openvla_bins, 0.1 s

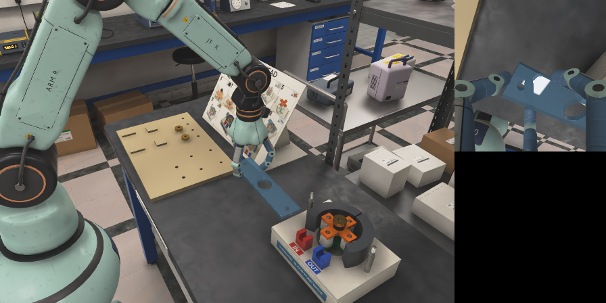R 53 37 898, 1 81 59, 48 51 -71, 57, tips 0 -35 146, 33 19 146, -32 18 146. Base. Camera 691, -3 -82 -58

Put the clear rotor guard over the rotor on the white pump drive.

143 132 117 128 128 128 76 128 128 128 128 128 128 128 128 128 128 128 128
